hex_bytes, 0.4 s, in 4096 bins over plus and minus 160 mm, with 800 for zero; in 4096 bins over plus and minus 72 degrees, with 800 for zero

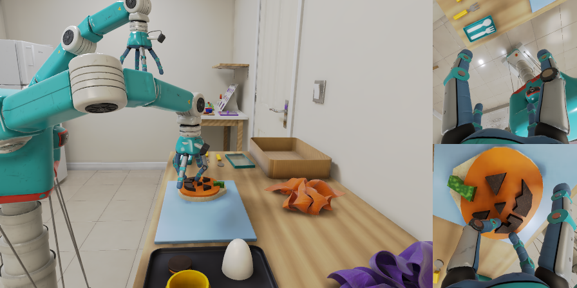R -69 291 777, 1 100 0, -97 1 24, 23, tips 0 -18 123, 91 0 113, 0 19 123, -90 0 113. L -265 -12 1005, 0 100 0, 43 0 -91, 126, tips 0 73 123, 73 0 123, 0 -73 123, -73 0 123. Base. Camera 332, 1 24 97, 100 -2 0

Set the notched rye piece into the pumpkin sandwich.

81782A609800800800D108008008008198007E88008008007CE8007D5800800800800800800000800800800800800800800800800800800800800800800
